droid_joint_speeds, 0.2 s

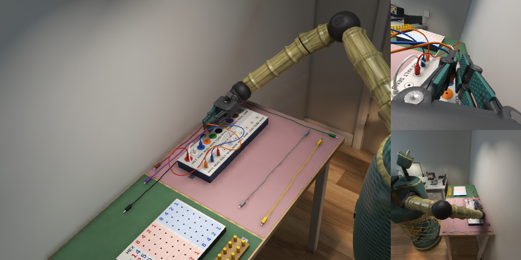R joints 123 48 23 94 47 -58 46, 807 -254 124, 25 97 -8, 97 -25 0, 10. Torso joints 521. Base. Camera 189 974 1270, 37 -67 -65, -90 -42 -9

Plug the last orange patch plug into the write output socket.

[-0.03, -0.01, 0.01, -0.01, 0.01, 0.00, -0.02, 1.00, 0.000, 0.000, 0.000, 0.00]
